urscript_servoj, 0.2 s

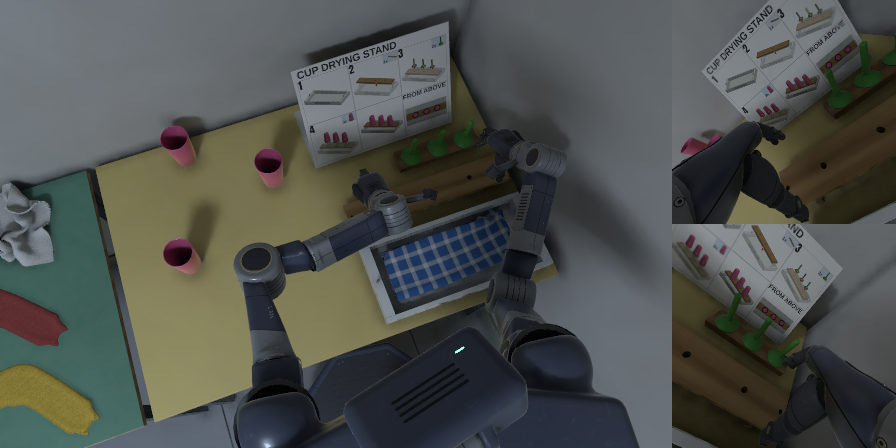R joints 29 39 -3 67 23 -74 -34, 597 -390 922, -1 0 -100, 99 14 0, 96, tips 15 -10 124, 23 100 126, 7 104 125, -10 40 66, -21 39 60. L joints -3 67 -89 68 30 -78 86, 550 -72 922, 0 0 -100, -99 -14 0, 96, tips 15 10 124, 24 -103 125, 6 -103 125, -10 -40 66, -21 -39 59. Torso joints 660. Base. Camera 107 113 2173, 30 -6 -95, -20 -98 0
servoj([0.5095, 0.6728, -0.0520, 1.1639, 0.3953, -1.3000, -0.6006]) # right
rq_move(0) # right
set_thumb([0.015, -0.010, 0.124]) # right
set_index([0.023, 0.100, 0.126]) # right
set_middle([0.007, 0.104, 0.125]) # right
set_ring([-0.010, 0.040, 0.066]) # right
set_little([-0.021, 0.039, 0.060]) # right
servoj([-0.0468, 1.1654, -1.5504, 1.1849, 0.5281, -1.3580, 1.5065]) # left
rq_move(0) # left
set_thumb([0.015, 0.010, 0.124]) # left
set_index([0.024, -0.103, 0.125]) # left
set_middle([0.006, -0.103, 0.125]) # left
set_ring([-0.010, -0.040, 0.066]) # left
set_little([-0.021, -0.039, 0.059]) # left
set_torso([0.660])
set_base([0.000, 0.000, 0.0000])

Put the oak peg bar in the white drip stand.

servoj([0.5050, 0.6319, -0.0485, 1.0915, 0.4057, -1.1932, -0.6461]) # right
rq_move(1) # right
set_thumb([0.015, -0.010, 0.123]) # right
set_index([0.024, 0.104, 0.125]) # right
servoj([-0.0691, 1.1030, -1.5796, 1.1074, 0.4792, -1.2772, 1.5335]) # left
set_thumb([0.015, 0.011, 0.124]) # left
set_middle([0.006, -0.104, 0.125]) # left
set_base([0.000, 0.000, -0.0001])
